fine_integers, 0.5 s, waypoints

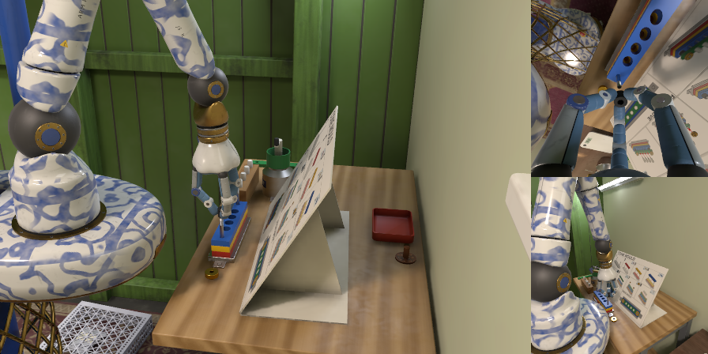R 311 166 121, 7 0 -100, 100 2 7, 14, tips 0 -13 146, 13 8 146, -15 8 146. Base. Camera 572 -839 669, -15 89 -42, 99 17 0
31107,16557,12098,21686,22049,717,1422,0,-1273,14602,1308,800,14585,-1508,844,14572,0,0,0

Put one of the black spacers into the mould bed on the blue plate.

30615,17250,11693,21751,22126,507,32,0,-278,14082,40,44,13872,-308,158,13929,-2,4,0
